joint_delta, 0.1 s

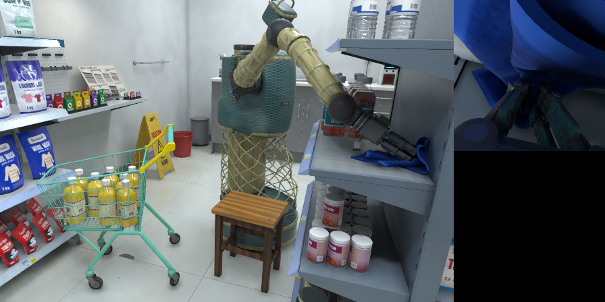R joints 122 14 -4 65 -101 37 72, 1096 -328 922, 73 46 -50, -53 85 0, 13. Torso joints 490. Base. Camera 1576 -1281 1195, -80 52 -29, 54 84 2

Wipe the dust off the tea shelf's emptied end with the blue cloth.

R492499496487506490511494
